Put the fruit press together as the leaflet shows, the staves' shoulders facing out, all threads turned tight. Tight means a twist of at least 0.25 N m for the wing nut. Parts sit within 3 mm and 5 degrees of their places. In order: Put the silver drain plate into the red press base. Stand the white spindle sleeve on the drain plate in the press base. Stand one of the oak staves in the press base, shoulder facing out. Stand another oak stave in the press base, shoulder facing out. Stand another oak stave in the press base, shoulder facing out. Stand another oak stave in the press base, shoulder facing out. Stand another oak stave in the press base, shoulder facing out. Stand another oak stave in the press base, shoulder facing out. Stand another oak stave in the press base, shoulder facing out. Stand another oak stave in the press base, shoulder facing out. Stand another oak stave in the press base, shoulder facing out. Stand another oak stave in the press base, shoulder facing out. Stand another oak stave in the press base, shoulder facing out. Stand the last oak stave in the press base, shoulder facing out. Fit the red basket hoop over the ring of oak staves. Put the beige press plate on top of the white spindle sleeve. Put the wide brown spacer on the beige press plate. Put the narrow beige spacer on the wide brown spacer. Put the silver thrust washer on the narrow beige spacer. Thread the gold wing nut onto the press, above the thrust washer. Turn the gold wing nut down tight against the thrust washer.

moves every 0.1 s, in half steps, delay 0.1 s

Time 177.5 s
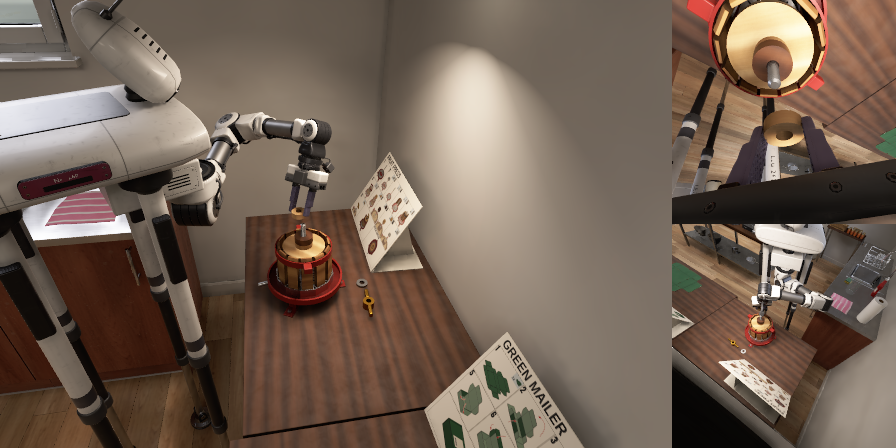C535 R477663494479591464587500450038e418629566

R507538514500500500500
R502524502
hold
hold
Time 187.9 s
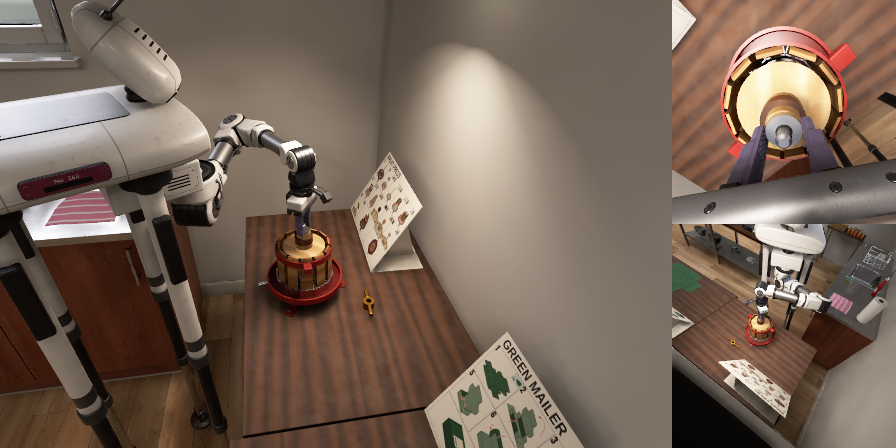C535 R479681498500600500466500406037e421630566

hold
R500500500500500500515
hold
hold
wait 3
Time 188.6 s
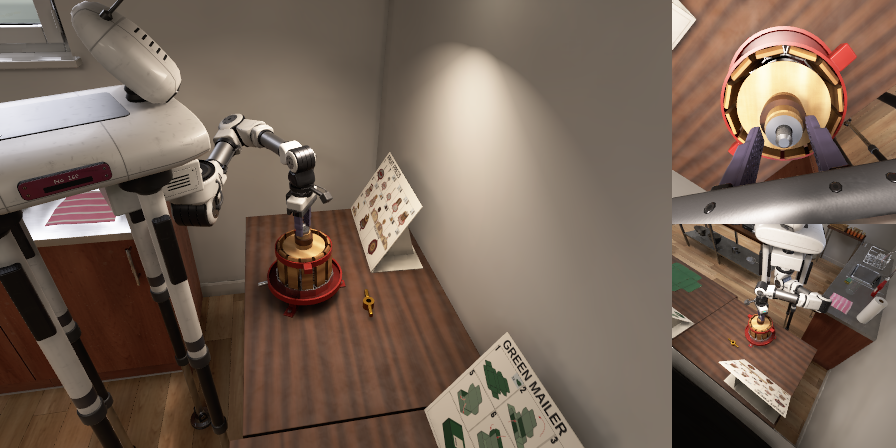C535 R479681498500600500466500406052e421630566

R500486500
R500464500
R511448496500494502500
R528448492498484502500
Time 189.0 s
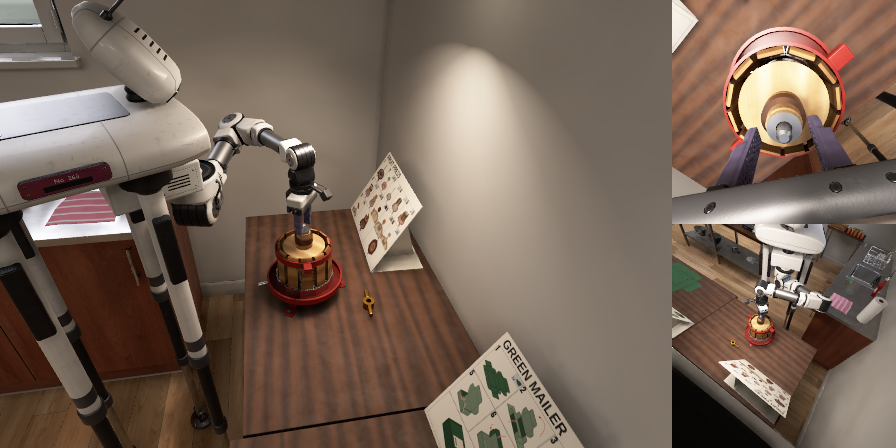C535 R479677498500600500466500406052e420628566

R555464481495470503500
R586488472493454503500
R606518464493442505500
R615548462493432505500e599494466
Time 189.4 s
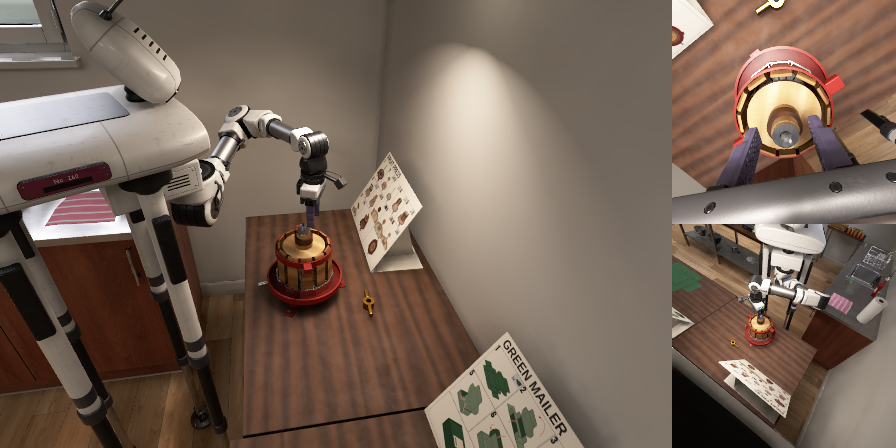C535 R490670495499600497485497401052e430621562

R609574462495424505500e597510466
R598594462499420506500e594520463
R586608463501418504500
R575618465505416505500
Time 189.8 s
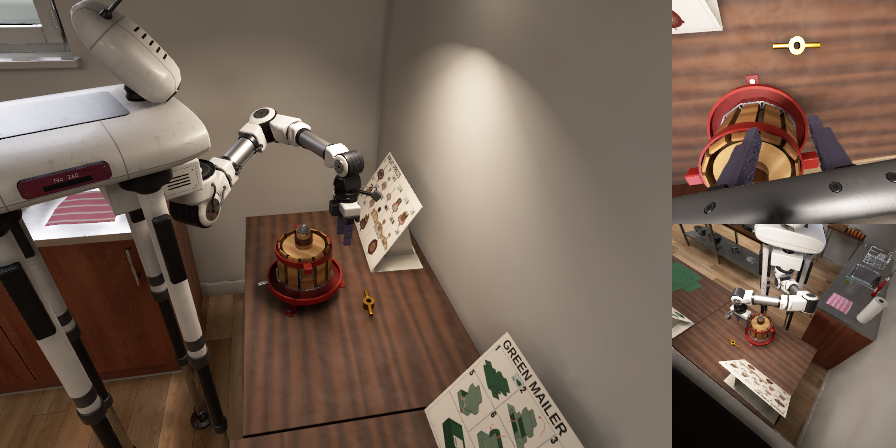C535 R512683487497600493536494407052e450621555

R566624471507414504500
R561626474510414500500
R548620478511422498500
R532606484509434496500
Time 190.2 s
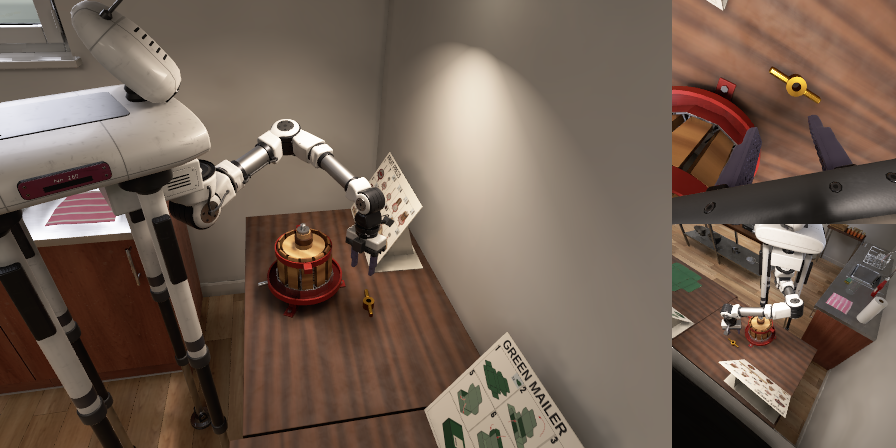C535 R526707481498600496583500444052e466628546

R518584492507454495500
R509560498
R502536498
R500518500
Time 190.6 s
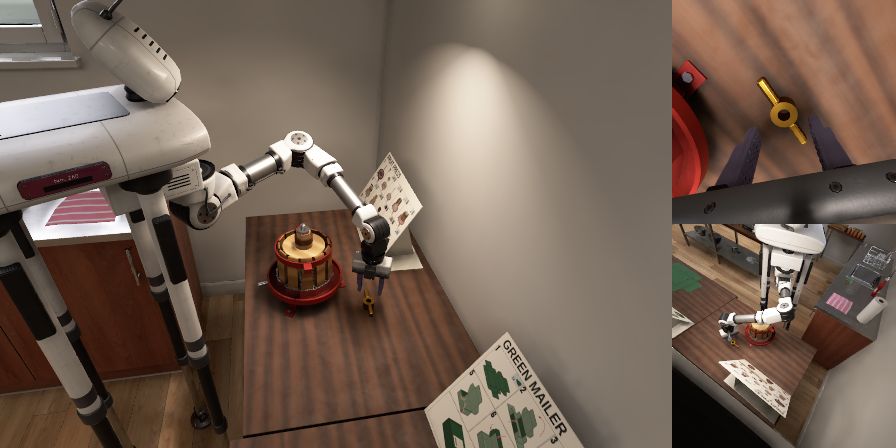C535 R531725479500600500597500474052e474634540

hold
hold
hold
R500520500
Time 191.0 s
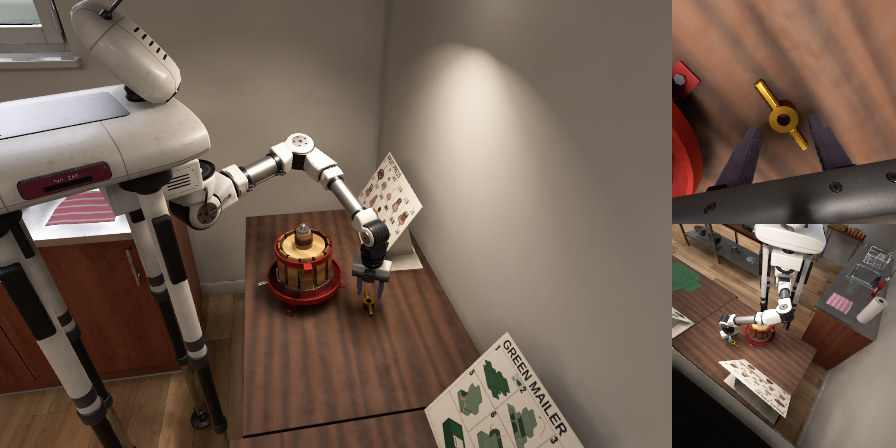C535 R531727479500600500597500474052e474636540

R498540500
R498550500
R500544500500498500500
R500530500
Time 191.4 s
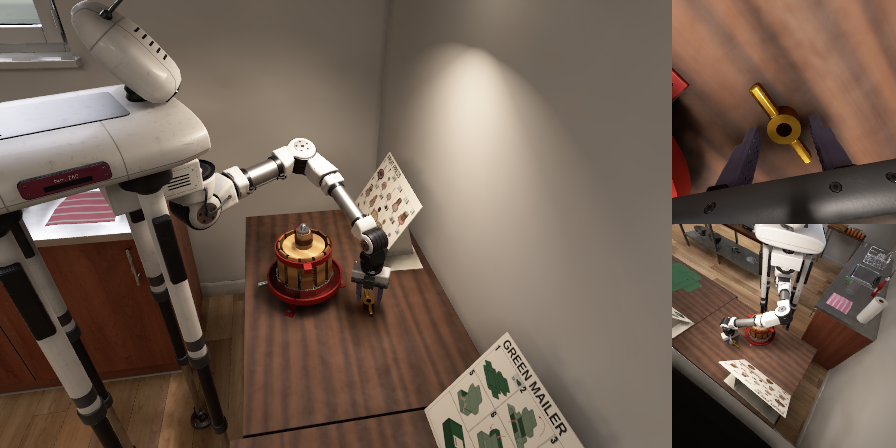C535 R531735479500600500597500474052e475639540

R500518498500500500460
R500508500500500500460
R500504500500500500460
R500500500500500500460
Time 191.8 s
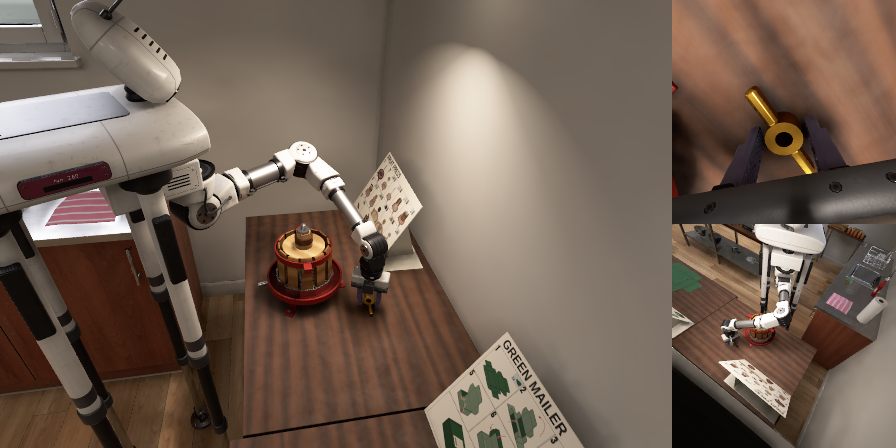C535 R531738479500600500597500474038e476642539

R500500500500500500466
hold
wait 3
R500478500
R500454500500502500500
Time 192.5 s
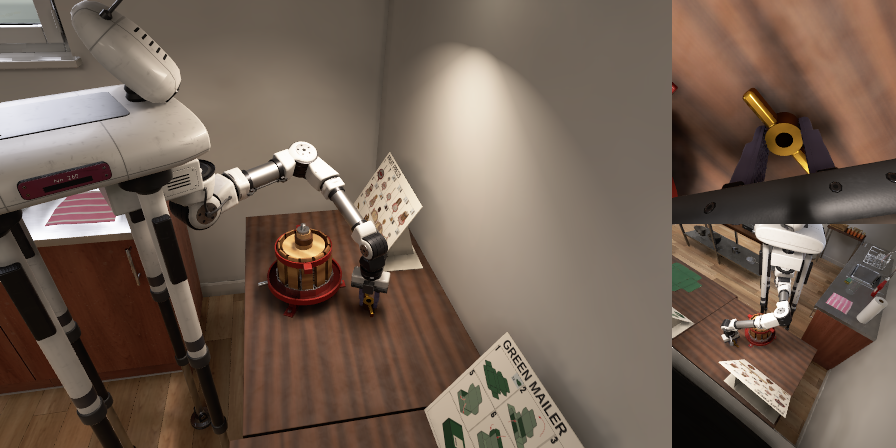C535 R531738479500600500597500474033e476642539

R500434500498510500500
R496426501496522501500
R490418506493548503500
R485412511489572504500e465478529
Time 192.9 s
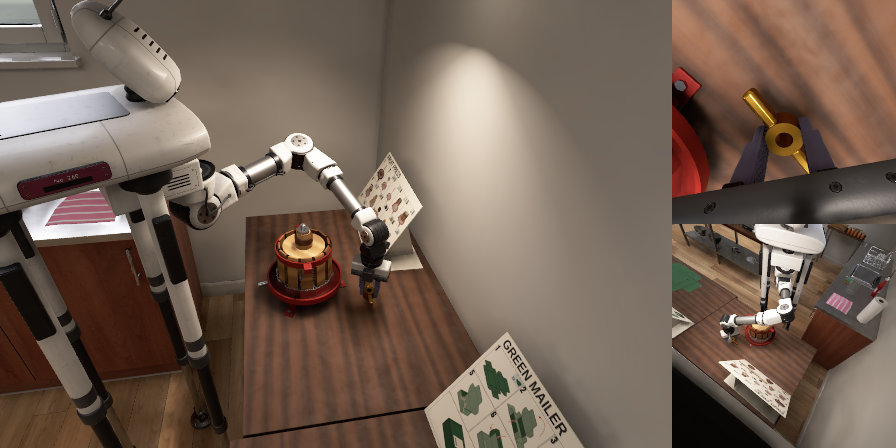C535 R530725479500600498593500464033e473636541

R480408516487586503500
R475406519485590501500
R473406521488592497500
R471404522489590495500
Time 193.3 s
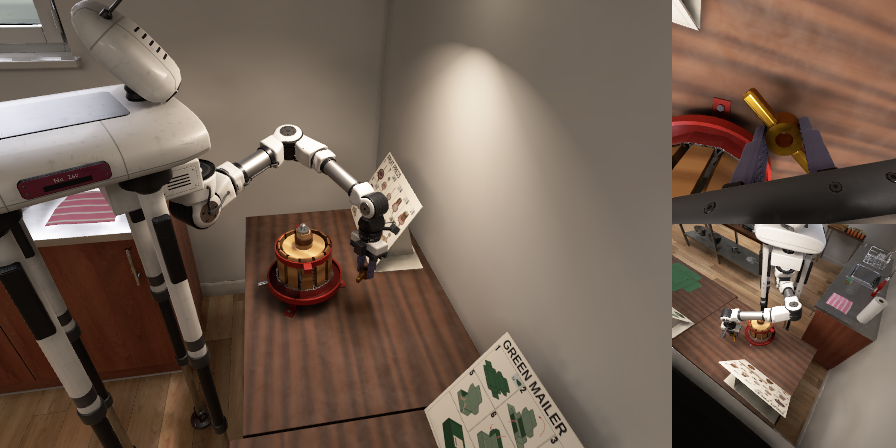C535 R526706482495599491556495417033e465631547

R466406525491590494500
R461406526491590494500
R457406527493592492500
R453406529494592490500
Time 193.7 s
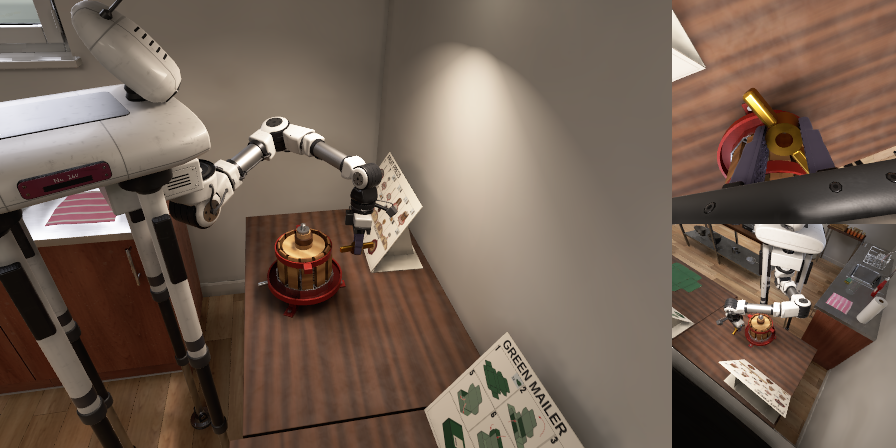C535 R519687487493599489495488401033e456627553

R443410528496592489500
R430416528498590489500e445500527
R417426525503590488500
R403440524505590489500e425490527
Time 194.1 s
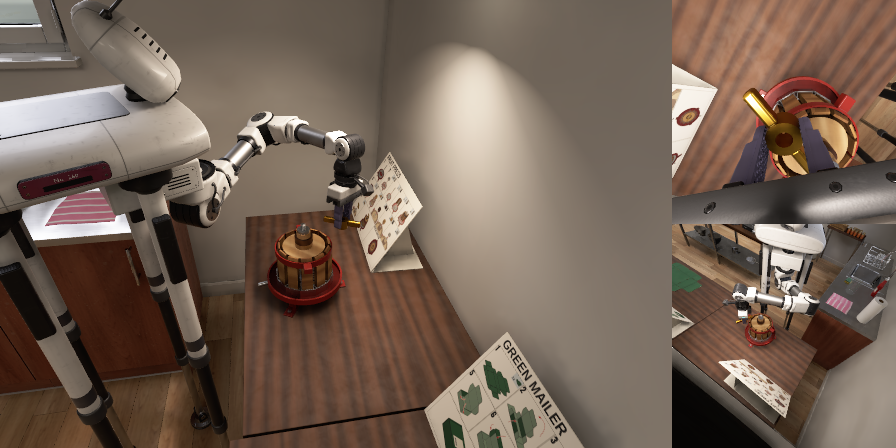C535 R506669493494599491436490424033e445625558

R393462522506586489500e413486524
R392484517506580491500e407488521
R413510514508564493500e421494515
R443526510505544495500e442504512
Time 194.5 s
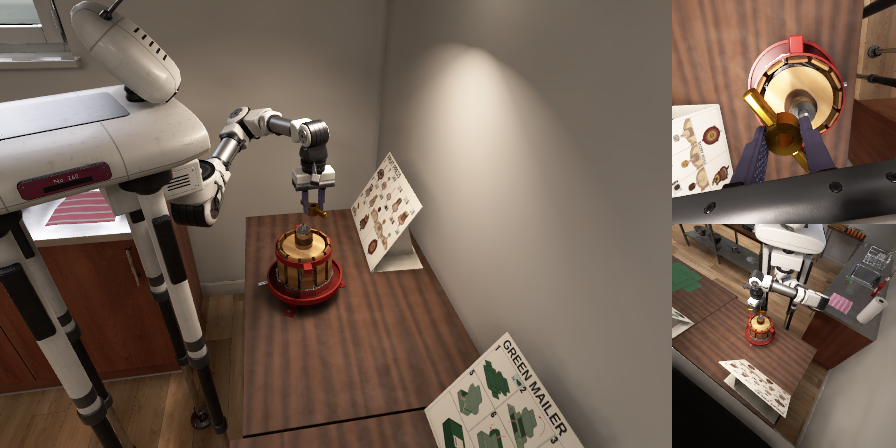C535 R485663497499600498404499473033e428623563

R471534504502524498500
R489532502
R498522500
hold
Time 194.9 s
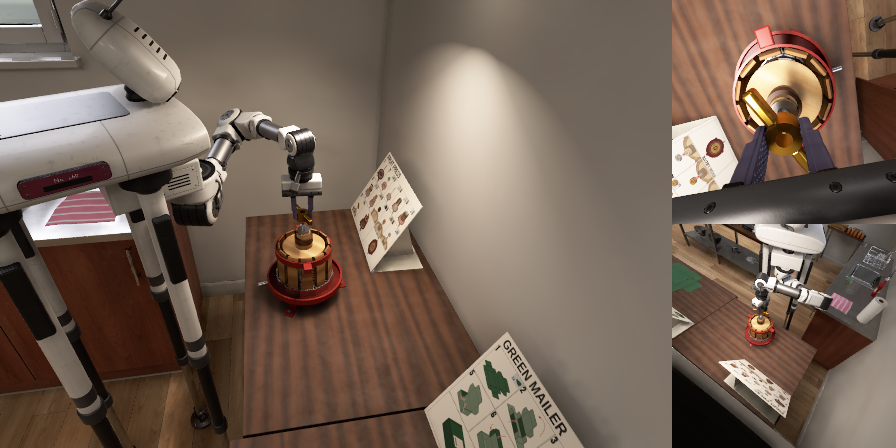C535 R479669498500600500401500488033e421625565

hold
hold
R500498500502458500500
R502498500502416500500
R502498500502390500500
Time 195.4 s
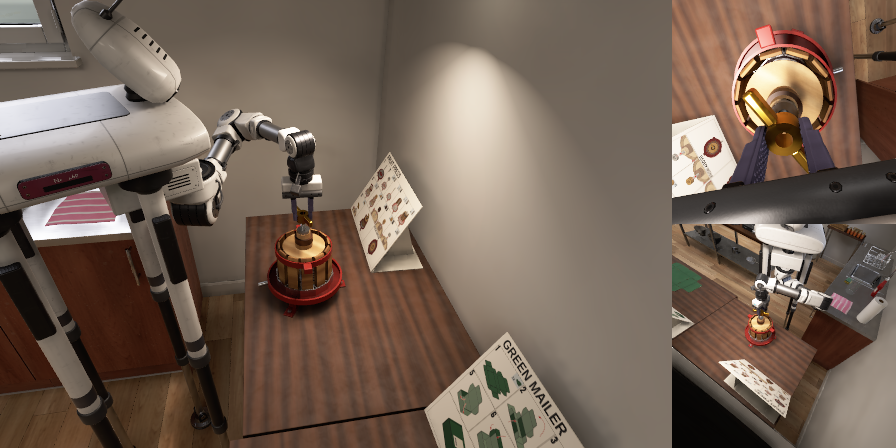C535 R479670498500600500402500478033e420624565

R500498500500384500500e483458486
R500498500500382502500e490476492
R502498500500394502500e502504502
R500498500500434500500
